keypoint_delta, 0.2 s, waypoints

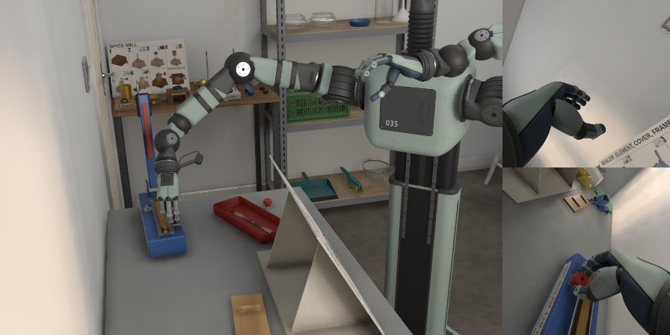R -227 675 1352, 1 100 -1, 4 -1 -100, 21, tips 11 21 105, 20 55 105, 5 54 105, -8 34 55. L 234 303 1189, -73 64 -24, 61 77 20, 49, tips 12 -8 104, 17 -70 105, 4 -70 105, -11 -71 102. Base. Camera 755, -1 37 93, 100 4 0

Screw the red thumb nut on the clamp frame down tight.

R501499499511500481491501520t503523492i499493497m500493496r500500498 L501500500502503501497496499t500500500i500500500m500500500r500500500 B500500500
